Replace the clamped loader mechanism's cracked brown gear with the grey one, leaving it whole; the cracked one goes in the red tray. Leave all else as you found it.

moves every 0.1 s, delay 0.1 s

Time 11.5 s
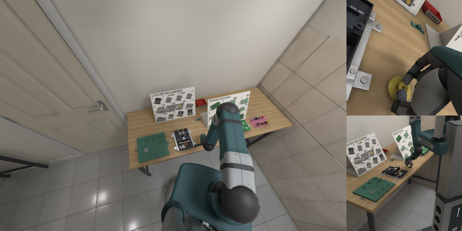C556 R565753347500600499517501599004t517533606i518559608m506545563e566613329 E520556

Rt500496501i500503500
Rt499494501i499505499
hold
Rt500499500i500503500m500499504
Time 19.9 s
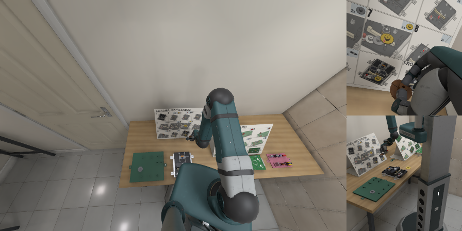C556 R541724347470595502537510593002t517534606i519557608m506544567e549585325 E520556

R536467531486509501500t500504498i501494497m500500497
R538468531486510501500
R540473530486511502500
R542480527487512503500
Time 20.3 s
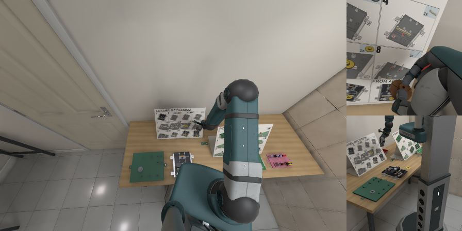C556 R555711360467594487549528582002t517534606i519557608m506545564e559570318 E520556

R543490522488513503500i501495497
R543499518490514503500t500503498
R542509516491515504500t500501499i500497498
R540516516493516504500m500500502
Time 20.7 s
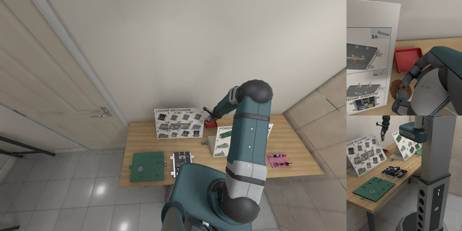C556 R572706369460589478562544565002t517534606i519557608m506545563e568570317 E520556

R537525519495517503500
R532532522497517503500i501497498m500500503
R522538525500514502500i501496498m500500501
R511542527502511501500t500502499
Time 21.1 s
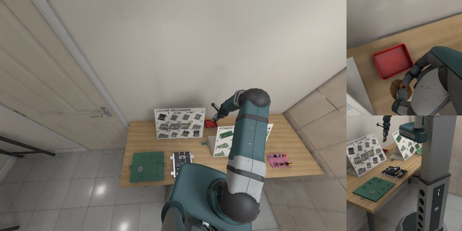C556 R587716378450585481573552544002t517534606i518557608m506544565e577585322 E520556

R501546526504507500500t501503499i501495497m500500498
R496546521505504499500i501494497
R496530512504502499500t501504498
R498511504t500504498m500501499
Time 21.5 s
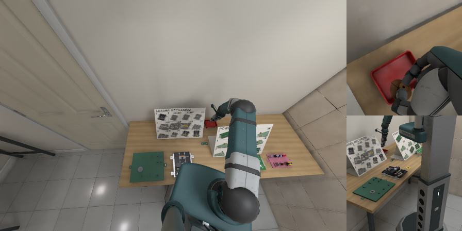C556 R589734388448585490577552537002t518534606i519557608m506544564e578606326 E520556

hold
Rt500502499i501496498
R500503500t499501499i500497498m500500501
R502514501501501500500m500499502
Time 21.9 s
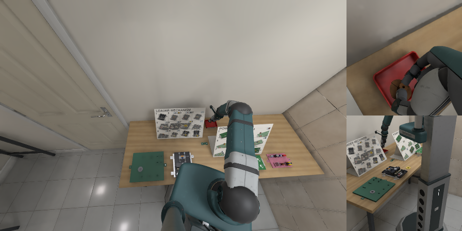C556 R588737390448585492577551538002t518534606i519557608m506545563e578609327 E520556

R504524501t500501499
R503528501m500499502
R501526501500500500500
R500519500
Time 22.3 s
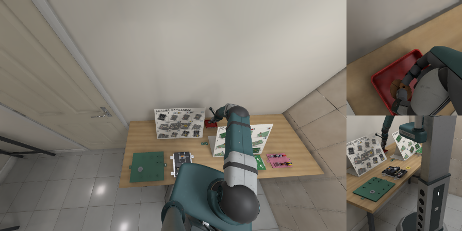C556 R589745390448585493578551537002t518534606i518557608m506544565e578618326 E520556

R500511499i501497499
Ri500499500
Rt500499500i500501500
Rt500496500i499503500
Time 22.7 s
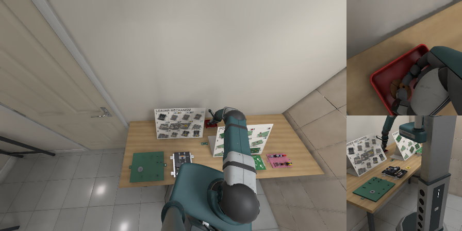C556 R589750390448585493578551537002t518534606i519557608m506544566e578623326 E520556

Rt500495501i500504499
hold
Rt500499500i500503500
hold
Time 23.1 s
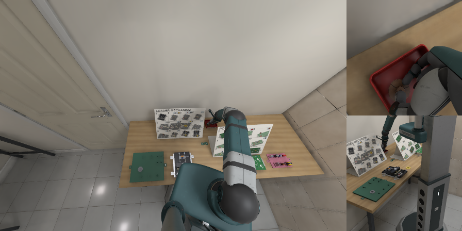C556 R589750390448585493578551537008t518529607i518560607m506544566e578623326 E520556

Rt500501499i499502501
Ri499502501
hold
Ri499502501
hold
R500497500i499502501
R500479498
R501459496500498500500i500502500m500500501
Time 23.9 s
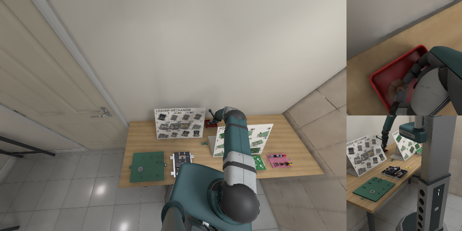C556 R589749390448585493578551537009t518530606i518563608m506544566e578623326 E520556

R503449490500496499500i500501499m500500504
R502449483500493498500t500499500i500501499m500500506
R498452477501490498500m500500506
R493454474501487497500
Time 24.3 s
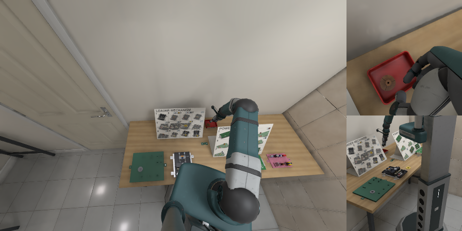C556 R590729384451586490576548543009t518530606i518564608m506544571e579602325 E520556

R484458475501484496500m500500502
R475462479501482496500
R469468482501482496500m500500501
R466473484502482497500
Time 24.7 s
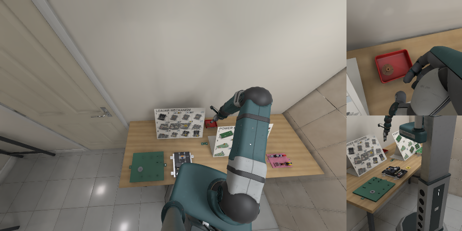C556 R583712374459589483567543561010t518529606i518565608m506544573e576580320 E520556

R465481485502483497500
R464487485503483497500
R465496483504483496500
R466503481504483496500
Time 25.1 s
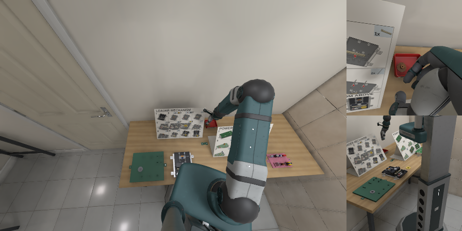C556 R570705368469592478551536578010t518529606i518565608m506544574e567569316 E520556

R467510479505483496500
R467515478506484496500
R468520477506484496500
R469522477507484496500
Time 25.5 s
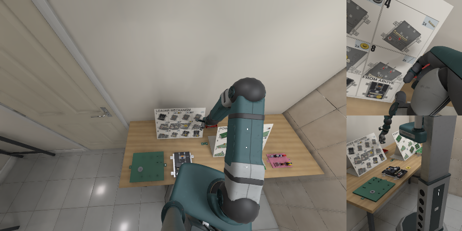C556 R557710359480596479532527591010t518529606i518565608m506544574e560567316 E520556

R470523476507484496500
R471523476507485496500
R471523477507485497500
R471522479508485497500
